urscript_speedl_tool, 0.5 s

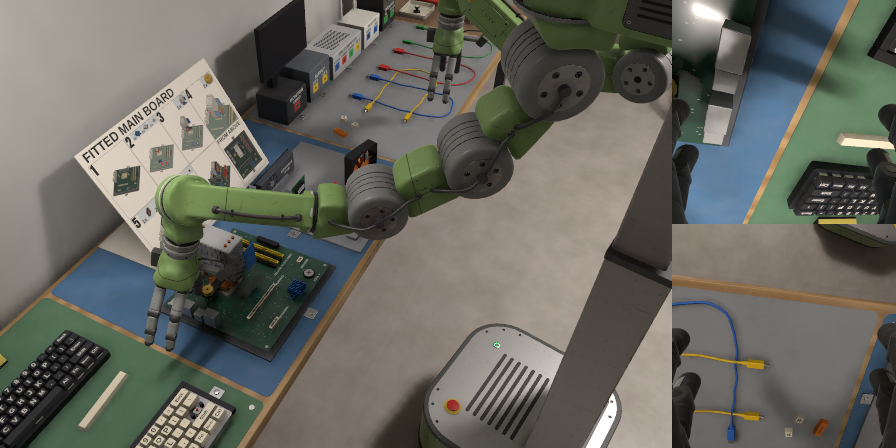R 259 772 1322, 1 100 0, -32 0 -95, 126, tips 18 -74 147, 18 74 147, -18 74 147, -18 -74 147. L -309 862 673, -23 96 -15, -14 -19 -97, 126, tips 19 74 146, 18 -74 147, -18 -74 146, -18 73 147. Base. Camera 930, -1 69 72, 100 2 0

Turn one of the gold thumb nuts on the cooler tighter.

speedl(in_tool([0.002, 0.000, -0.001, 0.00, 0.00, 0.00]), a=5) # right
rq_move(0) # right
set_thumb([0.000, 0.000, 0.000]) # right
set_index([0.000, 0.000, 0.000]) # right
set_middle([0.000, 0.000, 0.000]) # right
set_ring([0.000, 0.000, 0.000]) # right
speedl(in_tool([0.001, 0.011, -0.001, 0.00, 0.00, 0.00]), a=5) # left
rq_move(0) # left
set_thumb([0.000, 0.000, 0.000]) # left
set_index([0.000, 0.000, 0.000]) # left
set_middle([0.000, 0.000, 0.000]) # left
set_ring([0.000, 0.000, 0.000]) # left
set_base([-0.001, 0.000, 0.005])
